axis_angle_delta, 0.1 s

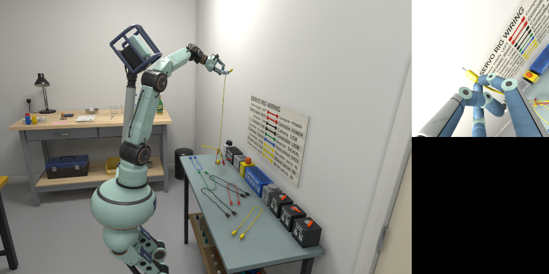R 535 254 676, 89 -13 -43, -44 -2 -90, 13, tips 0 29 103, 8 0 143, -8 -1 143. Base. Camera 4 -1278 795, 24 92 -32, 97 -25 3

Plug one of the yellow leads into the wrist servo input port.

position: -1.3 -2.6 1.3; rotation: 0.35 -0.22 0.91 0.7; gripper: 1.2; thumb: 0.0 0.0 -0.1; index: -1.4 -0.2 -0.8; middle: 1.4 -0.1 -0.7
base: 0.0 0.0 0.0
